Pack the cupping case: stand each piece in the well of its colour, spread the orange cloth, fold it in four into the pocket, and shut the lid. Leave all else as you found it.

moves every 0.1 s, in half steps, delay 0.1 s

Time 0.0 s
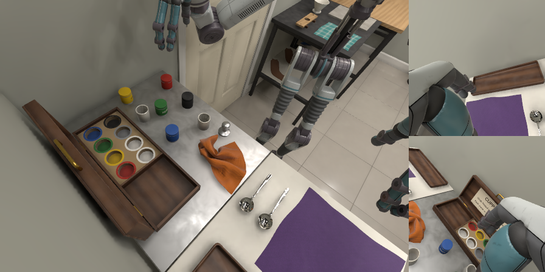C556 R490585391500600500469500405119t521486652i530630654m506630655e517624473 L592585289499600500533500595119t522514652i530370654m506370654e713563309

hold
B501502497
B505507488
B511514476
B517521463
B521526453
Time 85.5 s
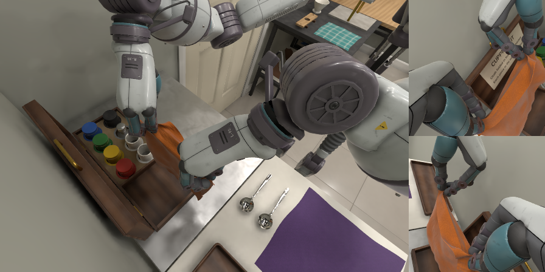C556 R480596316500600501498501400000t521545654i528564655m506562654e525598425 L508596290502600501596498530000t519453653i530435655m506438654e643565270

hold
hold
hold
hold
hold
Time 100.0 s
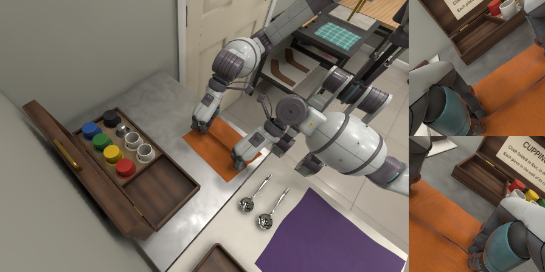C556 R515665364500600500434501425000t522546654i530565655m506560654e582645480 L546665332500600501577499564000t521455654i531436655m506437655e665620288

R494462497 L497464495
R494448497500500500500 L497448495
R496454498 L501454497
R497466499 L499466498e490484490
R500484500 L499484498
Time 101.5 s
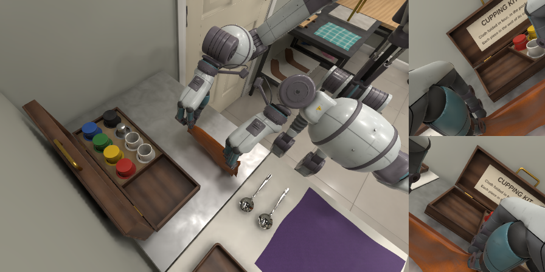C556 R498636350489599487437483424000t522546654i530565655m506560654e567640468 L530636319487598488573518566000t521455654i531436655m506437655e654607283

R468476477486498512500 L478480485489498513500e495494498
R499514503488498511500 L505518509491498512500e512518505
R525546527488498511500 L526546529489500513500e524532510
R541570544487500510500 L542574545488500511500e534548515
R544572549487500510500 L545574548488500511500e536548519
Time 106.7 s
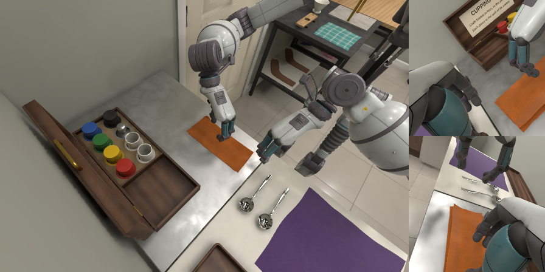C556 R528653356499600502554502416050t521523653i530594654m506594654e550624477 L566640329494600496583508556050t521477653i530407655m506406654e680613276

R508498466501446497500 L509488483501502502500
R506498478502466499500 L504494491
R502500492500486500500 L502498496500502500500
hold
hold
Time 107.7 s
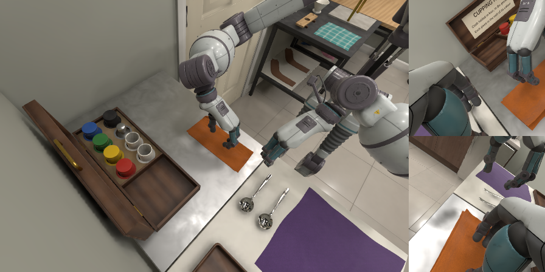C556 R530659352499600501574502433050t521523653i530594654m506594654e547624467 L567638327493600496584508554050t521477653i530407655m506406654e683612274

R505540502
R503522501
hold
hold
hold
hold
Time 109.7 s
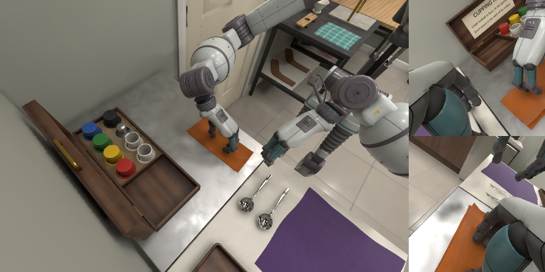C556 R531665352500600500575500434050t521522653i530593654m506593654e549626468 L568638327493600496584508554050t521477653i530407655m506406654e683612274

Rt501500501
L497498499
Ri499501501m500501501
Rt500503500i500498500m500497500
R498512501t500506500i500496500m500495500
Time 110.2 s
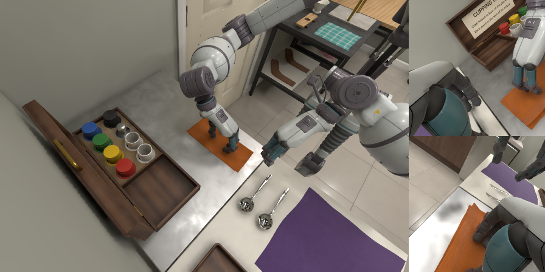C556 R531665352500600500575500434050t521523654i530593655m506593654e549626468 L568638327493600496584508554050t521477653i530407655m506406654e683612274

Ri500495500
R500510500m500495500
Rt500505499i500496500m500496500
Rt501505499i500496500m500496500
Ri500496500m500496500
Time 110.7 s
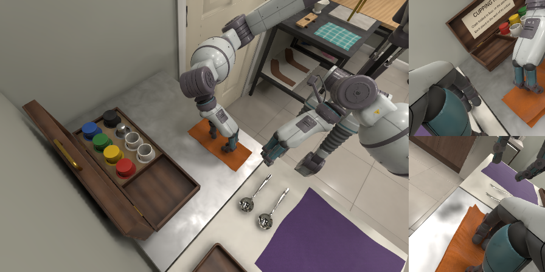C556 R531665352500600500575501434037t521529653i530587654m506585654e549626468 L567638327493600496584508554050t521477653i530407655m506406654e683612274

Rt500503500i500496500m500496500
R498512501t500503500i500496500m500496500
Ri500496500m500496500
Rt500503500m500496500
R499512503500500500500t500503500i500497500m500496500
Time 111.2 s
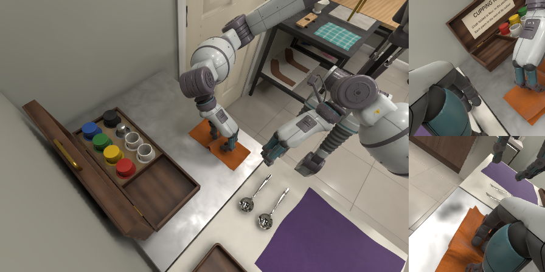C556 R531665352500600500575501434028t521532653i530582654m506579654e549626468 L567638327493600496584508554050t521477653i530407655m506406654e683612274

Rt500504500i500497500m500496500
Rm500496500
R500510500t500504501i500497501m500496501
Rm500496501
R500512500t500505500i500497500m500496500
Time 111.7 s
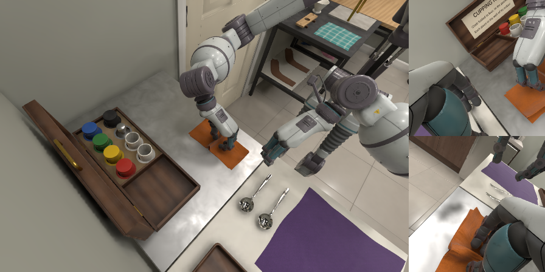C556 R531665352499600500575501434019t521536654i529578655m506574655e549626468 L567638327493600496584508554050t521477653i530407655m506406654e683612274

Rt500507500i500495500m500494500
Rt500507500i500495500m500494500
Rt501506500m500495500
R500512500t501501500i500494500m500494500
Rt501500499i500494500m500494500
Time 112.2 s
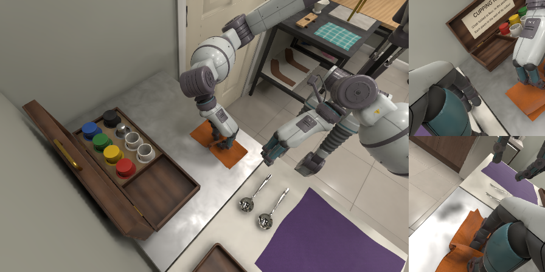C556 R530665352499600500575501434008t521541654i529572655m506566655e549626468 L567638327493600496584508554050t521477653i530407655m506406654e683612274

Ri500494500m500494500
Ri500493499
R499510503t501507499i500497499m500499499
Rt501513497i500494497m500498498
R498512501t502519495i500491496m500496497
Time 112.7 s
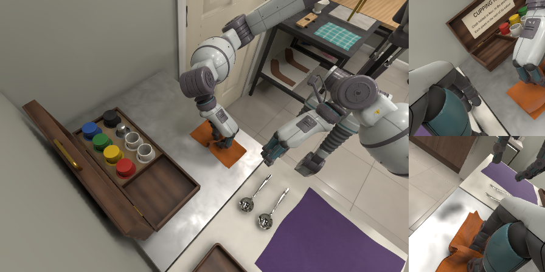C556 R530665352499600500575501434002t521541653i529566654m506561654e549626468 L567638327493600496584508554050t521477653i530407655m506406654e683612274

Rt502519494i500490496m501495497
hold
Rt502517495
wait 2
R500490500
R500478500
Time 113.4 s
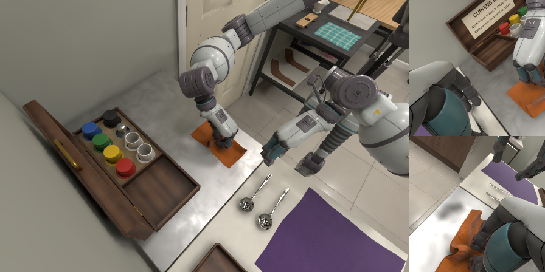C556 R530665352499600500575501434000t521544653i530565654m507562654e549626468 L567638327493600496584508554050t521477653i530407655m506406654e683612274

R499460498m500494497
R499452498
R499452498m500493497
R501464497
R500480500
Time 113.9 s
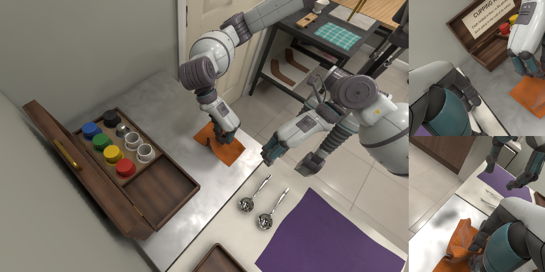C556 R530655351499600500575501434000t521544653i530565654m506562655e546623467 L567638327493600496584508554050t521477653i530407655m506406654e683612274

hold
hold
hold
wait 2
R502502499
hold
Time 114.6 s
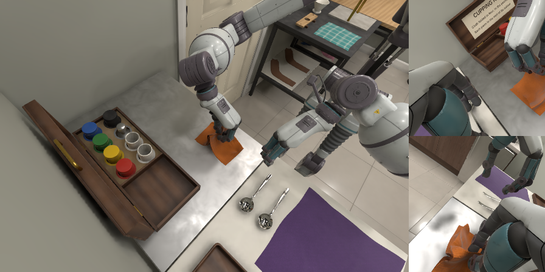C556 R530653352500600500575500434000t521544653i530565654m506562655e545623467 L567638327493600496584508554050t521477653i530407655m506406654e683612274

hold
R500502500
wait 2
R499476498499518498500
R495448496499536498500
R493422495497554499500
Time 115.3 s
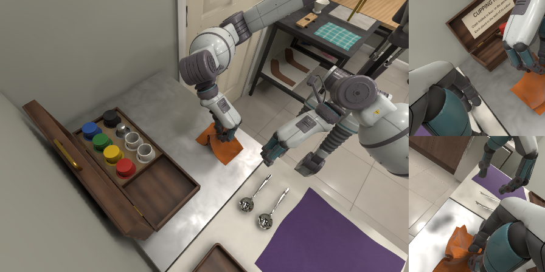C556 R530648351500600500567500426000t521544653i530565654m506562655e545622469 L567638327493600496584508554050t521477653i530407655m506406654e683612274

R491416492497562499500e508498526
R483420487496566498500e509502516
R474428478495566498500e505506502
R457438465493566499500
R442448450489564501500
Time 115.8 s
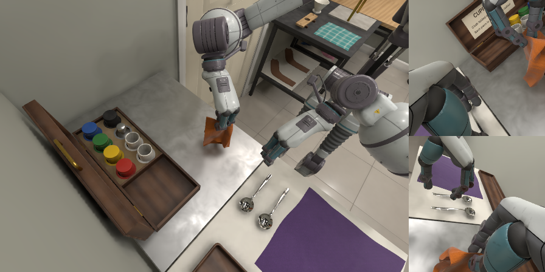C556 R524629346501600496517496401000t520545653i530565654m506562655e546622471 L567638327493600496584508554050t521477653i530407655m506406654e683612274

R425458437489562504500
R418470429489562504500
R415480427489562504500t503516495e504522417
R414484425489560504500e507524411
R414490422488556507500e511522409
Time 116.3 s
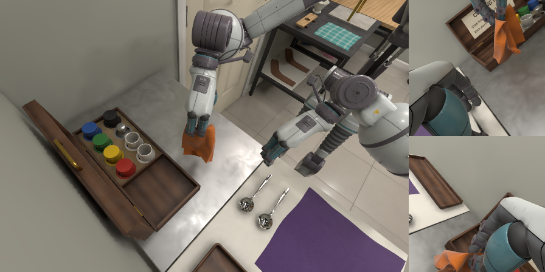C556 R504621329496599488464487408000t520545653i530564654m506563655e546627453 L567638327493600496584508554050t521477653i530407655m506406654e683612274

R416498421485550511500i499491497
R421506421478536517500
R422512420474524524500
R423520422472516527500m501492496
R425524421470514528500t503517495
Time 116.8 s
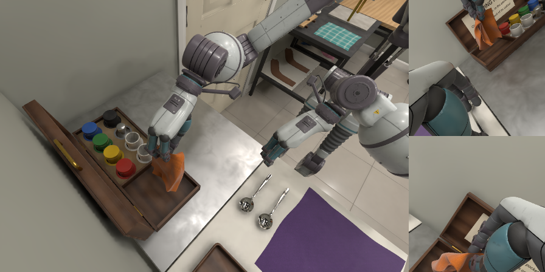C556 R483621308479594472442465427000t520545653i530564654m506563655e551632436 L567638327493600496584508554050t521477653i530407655m506406654e683612274

R434536427473512525500
R446548437476512523500
R466562460482508517500
R486576483491502512500i500490496
R503578505497500506500
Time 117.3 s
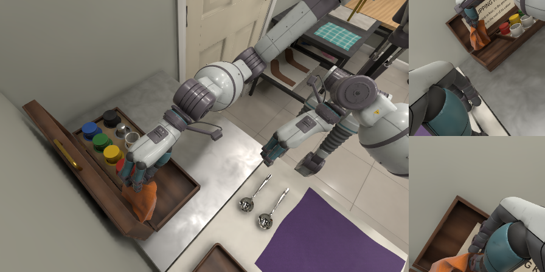C556 R470633294463583459443445439000t520545653i530564654m506563656e560638427 L567638327493600496584508554050t521477653i530407655m506406654e683612274

R517576518501500502500
R526572526502500499500
R531564531503500498500
R533556534506500494500
R535550538508500493500
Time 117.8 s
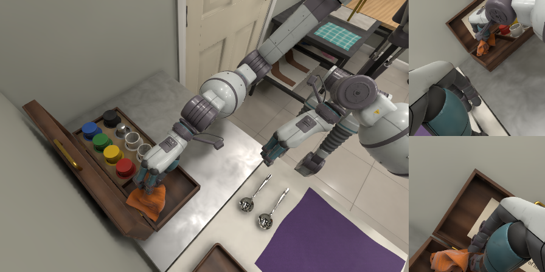C556 R476649301464584461443446438000t520545653i530564654m506563656e568644435 L567638327493600496584508554050t521477653i530407655m506406654e683612274

R536540539509500492500
R539536540508500491500
R534524536508500491500
R528518530509500492500
R516506516506500494500
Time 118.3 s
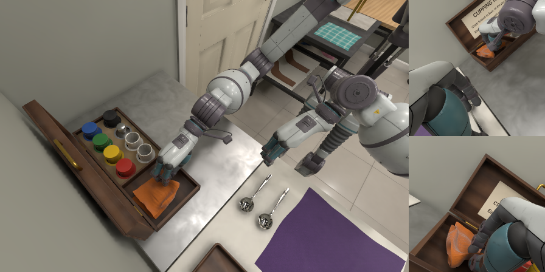C556 R485657310469589467439455435000t520545653i530564654m506563656e572647443 L567638327493600496584508554050t521477653i530407655m506406654e683612274

hold
R501500502
hold
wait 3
R499498498
hold
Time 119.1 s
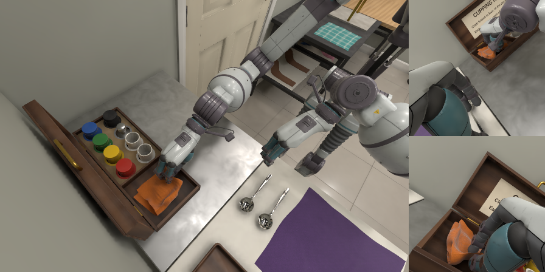C556 R486658311471590468439457434000t520545653i530564654m506563656e572647444 L567638327493600496584508554050t521477653i530407655m506406654e683612274

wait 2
Ri499491496m500492496
Rt503511496i499496497m500497497
Rt502502499i499505500m500506499
Rt501495500i500511500m500513499
Rt501493501i500511501m500512500
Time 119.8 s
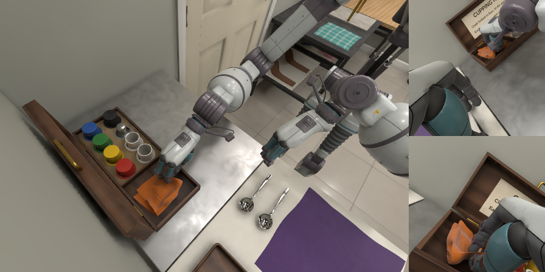C556 R486658311471590468439457434000t521546652i530567654m506566654e572647444 L567638327493600496584508554050t521477653i530407655m506406654e683612274

Rm500509500
Rm500503500
Ri500501500
R501498502i500499500
R503482505505500497500i500499500
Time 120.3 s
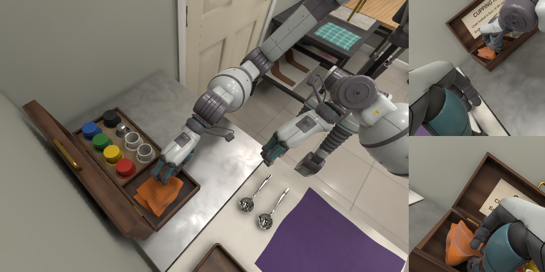C556 R486657311471590468439457434017t521539653i530577655m506577654e572647444 L567638327493600496584508554050t521477653i530407655m506406654e683612274

R503466505508500493500
R485464486511500491500
R467484461512500489500
R461510455510500490500
R472534470508500493500
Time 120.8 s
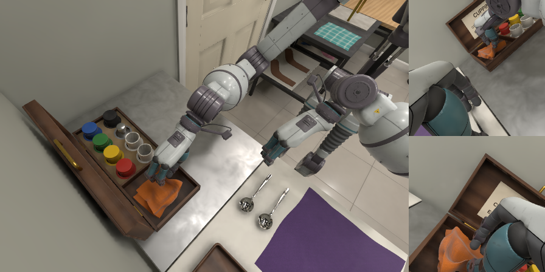C556 R482653306477594476436467431017t521539653i530576655m506577654e564641435 L567638327493600496584508554050t521477653i530407655m506406654e683612274

R496540498
R515528519
R527518531
R528510530500500500500
R522486518
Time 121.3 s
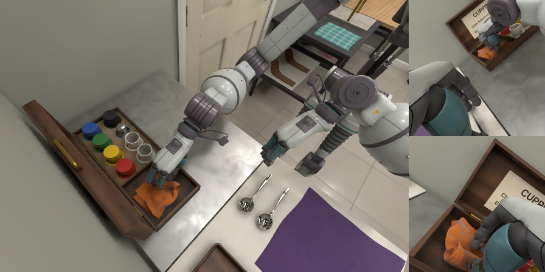C556 R485660310478595477435469430017t521539653i530576655m506577654e567644439 L567638327493600496584508554050t521477653i530407655m506406654e683612274

R518462504
R526450476
R536460454
R535494452
R525530467
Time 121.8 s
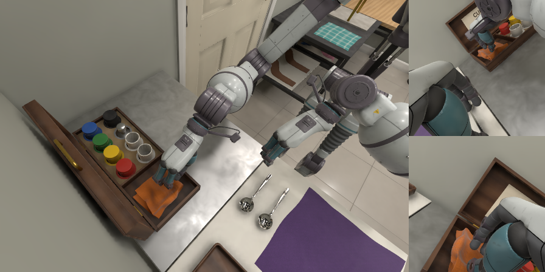C556 R492651304478595477435469430017t521539653i530576655m506577654e568644434 L567638327493600496584508554050t521477653i530407655m506406654e683612274

R514554488
R505550497
R500530500
hold
hold
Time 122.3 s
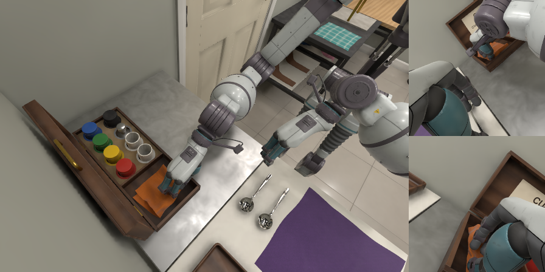C556 R494660303478595477435469430014t521542653i530576655m506577654e571646433 L567638327493600496584508554050t521477653i530407655m506406654e683612274

hold
Rt501497501
R495498507498500501500t501494501i500502500m500502500
R491480517496500505500t501493501e490496522
R482454529492500507500t501492501m500501500e485494534
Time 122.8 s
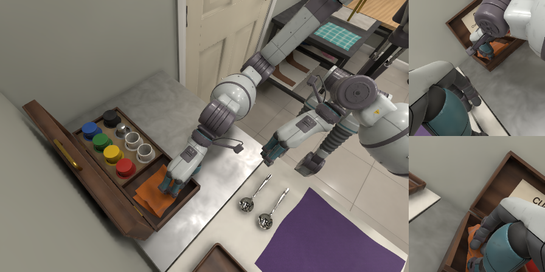C556 R493659304478595477436468431019t522539653i530577655m506578654e570646435 L567638327493600496584508554050t521477653i530407655m506406654e683612274

R475426542489500509500t500496501
R472410548487500510500t500501500
R473406545488500511500
R468404541488500511500
R467404535488498511500
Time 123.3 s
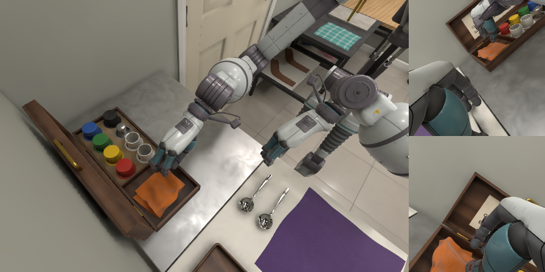C556 R486637314469589467439455435021t522537653i530578655m506578654e565643445 L567638327493600496584508554050t521477653i530407655m506406654e683612274

R463404532488500511500
R462406531488500511500
R458408528488500511500
R448412522488500511500
R433420512486500512500
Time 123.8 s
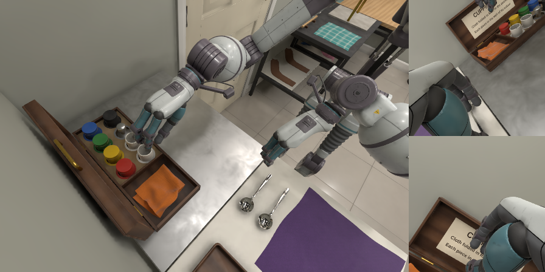C556 R475613321461582458444443440021t522537653i530578655m506578654e557637450 L567638327493600496584508554050t521477653i530407655m506406654e683612274

R420434501486500512500
R411448493486500512500
R405460487486500512500
R407472482488500511500
R416484474490500510500
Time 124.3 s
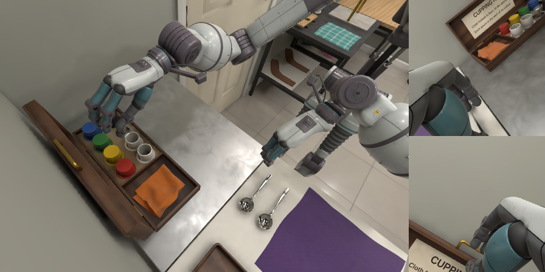C556 R453600319454573449451431447021t522537653i530578655m506578654e547629446 L567638327493600496584508554050t521477653i530407655m506406654e683612274

R429498469492500507500
R444512463
R458520462
R466522464
R478518473
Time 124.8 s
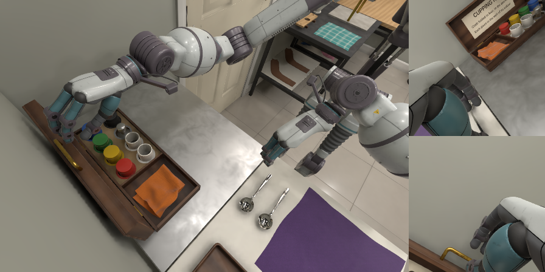C556 R439601310452570447453428449021t522537653i530578655m506578654e542623437 L567638327493600496584508554050t521477653i530407655m506406654e683612274

R490508487
R499504498
hold
hold
hold
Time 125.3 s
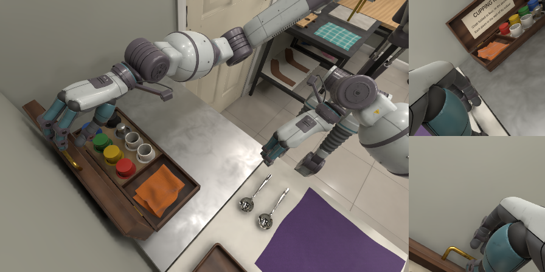C556 R437602308451569447453428449021t522537653i530578655m506578654e542623436 L567638327493600496584508554050t521477653i530407655m506406654e683612274

hold
R499502498
hold
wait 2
R494504494t499504500i500497500m500497500
R489510488t500506499i500496499m500499500
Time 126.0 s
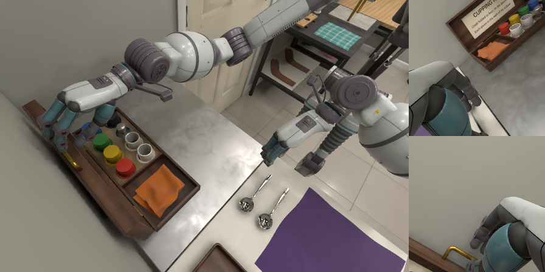C556 R437603308451570447453428449020t522538653i530577655m506578654e541623435 L567638327493600496584508554050t521477653i530407655m506406654e683612274

R487516485500502500500t500501500i500498500
R487518485t500503499i500498499m500499499
R490516487t500499500i500501500m500499500
R491510492
R495506496
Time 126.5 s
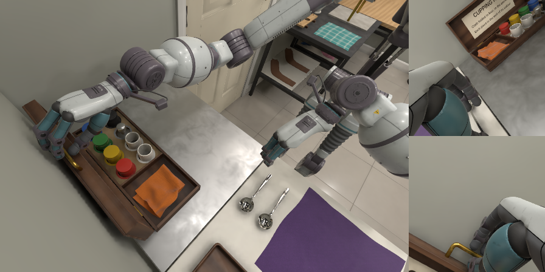C556 R434607304451570447452428449014t522541653i530575654m506576654e541622431 L567638327493600496584508554050t521477653i530407655m506406654e683612274

hold
R500502500
hold
Rt499499501
Rt500501500i500498500m500497500
Rt500503500i500496500m500495500
Rt500503500
Rt500499500i500501500m500501500
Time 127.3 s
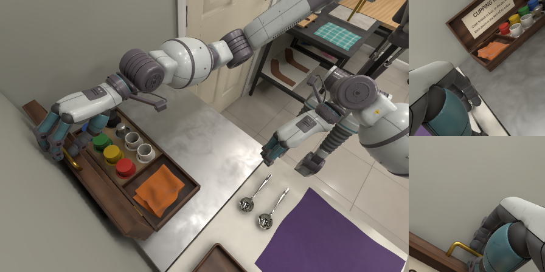C556 R434607304451570447452428449009t522543653i530573654m506572654e541622431 L567638327493600496584508554050t521477653i530407655m506406654e683612274

Rt500504499i500498499m500499499
Rt501511497i500493498m500496498
Rt502518494i499488496m500493497
Rt502517494
hold
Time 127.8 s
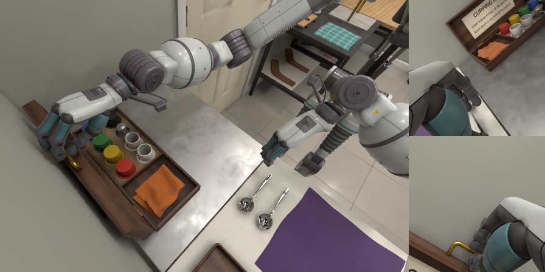C556 R434607304451570447452428449002t522548652i529570653m506570653e541622431 L567638327493600496584508554050t521477653i530407655m506406654e683612274

hold
hold
Rt501515495
R501496502
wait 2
R504496507t501514495m501495499
R511496512501498502500
R524494526t501513495i500492497
R536494539m500496498
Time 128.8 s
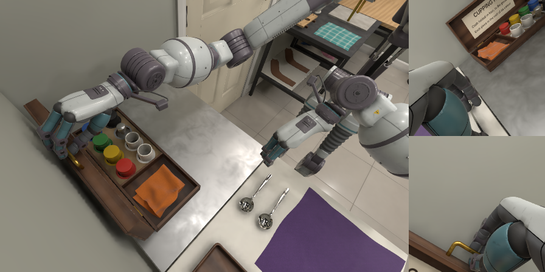C556 R436607306451569447453428449002t522547652i529570653m506570654e542623434 L567638327493600496584508554050t521477653i530407655m506406654e683612274

R551498554t501512496i500493498m500497498
R560504565t501512496i500494498
R566512573
R570522575
R570534575
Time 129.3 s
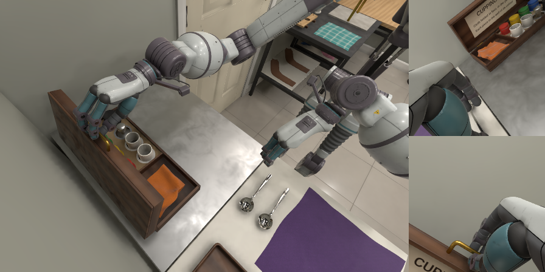C556 R450609322451569447453428449002t522547652i530569653m506570653e551632451 L567638327493600496584508554050t521477653i530407655m506406654e683612274

R569542573
R564552569
R560562565t500512496i500494498m500497499
R554568559
R547570551t499512496
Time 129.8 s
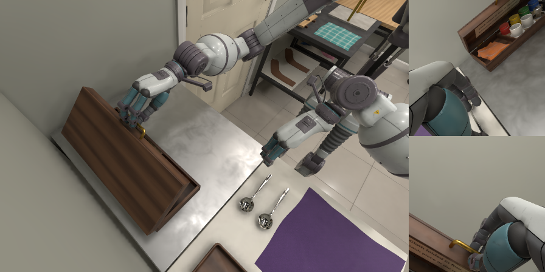C556 R466623339451569447453428449002t523547652i530569653m506570653e568640470 L567638327493600496584508554050t521477653i530407655m506406654e683612274

R538570543
R531568535t499511496
R526564529t499510497
R520558523t499509497i500495498
R514552517
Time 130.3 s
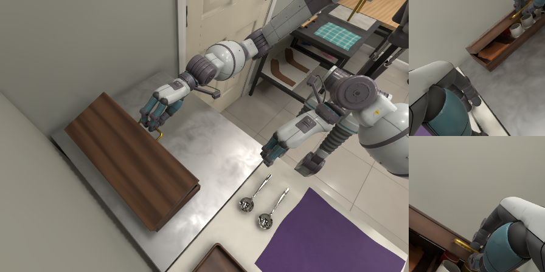C556 R473640347451569447453428449002t522548652i530569653m506570654e580644478 L567638327493600496584508554050t521477653i530407655m506406654e683612274

R511544515t499509497m500497499
R508534509t499508497i500496499
R504524507i500495499
R503518505
R503514505t499507498
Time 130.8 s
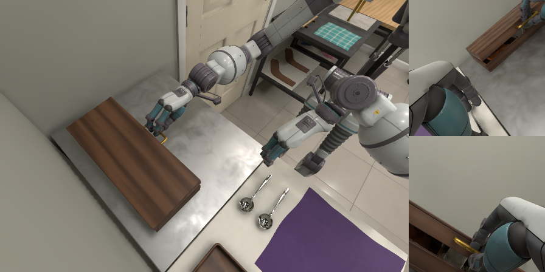C556 R474648349451569447453428449001t522548652i530570654m506570654e584645480 L567638327493600496584508554050t521477653i530407655m506406654e683612274

R502510503t499506498
R502506503t499505499i499496499
R502506503
R501506502t499504499i500497499m500497499
R501504502t499503499i500498499m500498499
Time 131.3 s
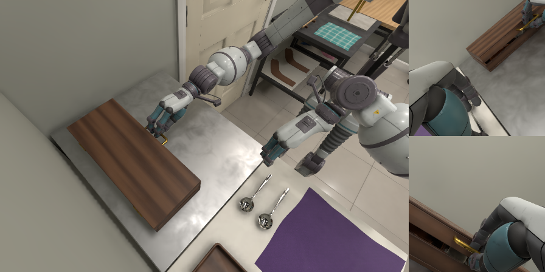C556 R475651349451569447453428449002t522548653i530570654m506570654e584646480 L567638327493600496584508554050t521477653i530407655m506406654e683612274

R501504502t499501499i500499499
R501504502t499500500m500499500
R501506502t499500500i500499500
R501504502t499503499
R501506502t500505498i500498499
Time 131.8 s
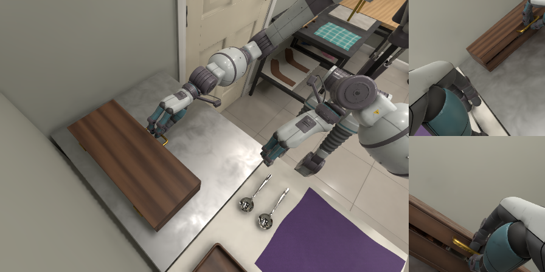C556 R475652349451569447453428449005t521545653i530570654m506570655e585646480 L567638327493600496584508554050t521477653i530407655m506406654e683612274

R500504500t500505499i500498499m500498499
R500504500t500503499
R500504500t500505499
R500504500
hold
